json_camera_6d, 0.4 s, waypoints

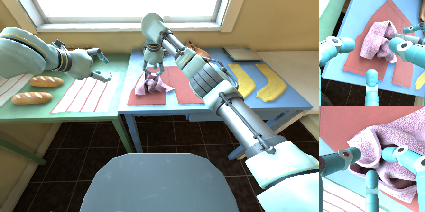R -28 -183 664, -3 41 91, -16 90 -41, 31, tips 0 -24 146, 20 12 147, -20 12 146. L -218 -141 498, 32 -11 94, 26 -95 -20, 50, tips 0 33 147, 28 -16 147, -28 -16 147. Base. Head 0 49. Camera 1294, 0 -66 -75
{"right": {"position": [-0.028, -0.183, 0.664], "rotation": [0.987, 0.155, -0.037, -0.156, 0.899, -0.408], "gripper": 0.031, "thumb": [0.000, -0.024, 0.146], "index": [0.020, 0.012, 0.147], "middle": [-0.020, 0.012, 0.146]}, "left": {"position": [-0.218, -0.141, 0.498], "rotation": [-0.912, -0.307, 0.271, 0.259, -0.945, -0.198], "gripper": 0.050, "thumb": [0.000, 0.033, 0.147], "index": [0.028, -0.016, 0.147], "middle": [-0.028, -0.016, 0.147]}, "base": [0.000, 0.000, 0.000], "head": [0.001, 0.850]}

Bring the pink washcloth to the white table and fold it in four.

{"right": {"position": [-0.029, -0.158, 0.698], "rotation": [0.999, 0.052, 0.008, -0.045, 0.910, -0.412], "gripper": 0.031, "thumb": [0.000, -0.024, 0.146], "index": [0.020, 0.011, 0.146], "middle": [-0.020, 0.012, 0.147]}, "left": {"position": [-0.218, -0.141, 0.498], "rotation": [-0.912, -0.307, 0.271, 0.259, -0.945, -0.198], "gripper": 0.049, "thumb": [0.000, 0.033, 0.147], "index": [0.028, -0.016, 0.147], "middle": [-0.028, -0.016, 0.147]}, "base": [0.000, 0.000, 0.000], "head": [-0.001, 0.850]}
